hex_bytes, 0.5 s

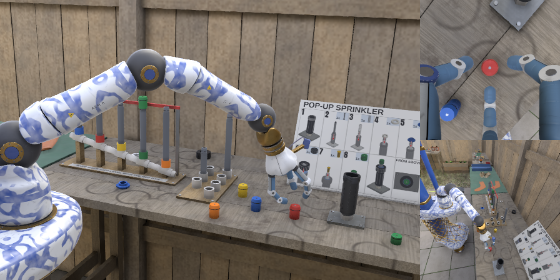R 253 504 1204, 44 89 16, -11 23 -97, 51, tips 0 -34 146, 29 17 147, -29 17 146. Base. Camera 581, 1 28 96, 100 -3 0

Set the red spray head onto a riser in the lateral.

7E980C876800800800B2680083C7FD7C27D97FF8377E57FF800800800
